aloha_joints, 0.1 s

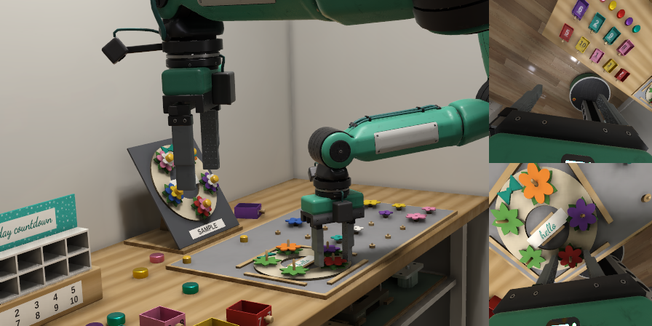R joints -9 14 -25 99 8 -85 80, 356 -172 35, 1 -1 -100, -80 -59 0, 51. L joints 30 63 -44 116 64 -91 43, 467 363 310, 0 0 -100, 0 -100 0, 110. Torso joints 945. Base. Camera 236 1246 483, 19 -96 -18, -98 -19 -4
[0.525, 1.097, -0.773, 2.026, 1.123, -1.583, 0.744, 1.00, -0.164, 0.237, -0.443, 1.734, 0.131, -1.479, 1.404, 0.46, 0.945, 0.000, 0.000, 0.000]

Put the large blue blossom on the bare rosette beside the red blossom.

[0.525, 1.097, -0.773, 2.027, 1.123, -1.583, 0.744, 1.00, -0.166, 0.240, -0.440, 1.765, 0.134, -1.506, 1.405, 0.54, 0.945, 0.000, 0.000, 0.000]
